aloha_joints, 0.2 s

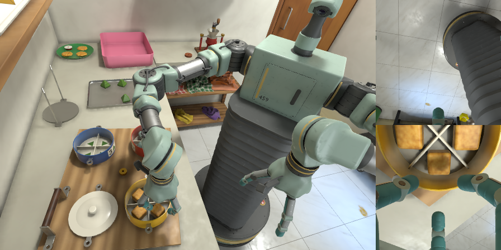R joints 84 26 -86 80 -131 110 51, 573 -148 115, -1 0 -100, -84 55 0, 53, tips 0 -34 146, 29 17 147, -31 18 146. L joints 101 32 -88 112 -116 114 -47, 438 115 238, 0 0 -100, 0 -100 0, 142, tips 0 82 147, 71 -41 147, -71 -41 147. Torso joints 364. Base. Camera 808 30 732, -64 -34 -69, -55 83 10
[1.770, 0.555, -1.541, 1.960, -2.026, 1.996, -0.817, 1.00, 0.000, 0.082, 0.147, 0.071, -0.041, 0.147, -0.071, -0.041, 0.147, 1.471, 0.462, -1.507, 1.397, -2.281, 1.916, 0.890, 0.37, 0.000, -0.034, 0.146, 0.029, 0.017, 0.147, -0.031, 0.018, 0.146, 0.364, 0.000, 0.000, 0.000]

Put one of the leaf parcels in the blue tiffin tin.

[1.770, 0.555, -1.541, 1.960, -2.026, 1.996, -0.817, 1.00, 0.000, 0.082, 0.147, 0.071, -0.041, 0.147, -0.071, -0.041, 0.147, 1.471, 0.462, -1.507, 1.396, -2.281, 1.916, 0.890, 0.59, 0.000, -0.053, 0.150, 0.049, 0.028, 0.151, -0.049, 0.029, 0.150, 0.364, 0.000, 0.000, 0.000]
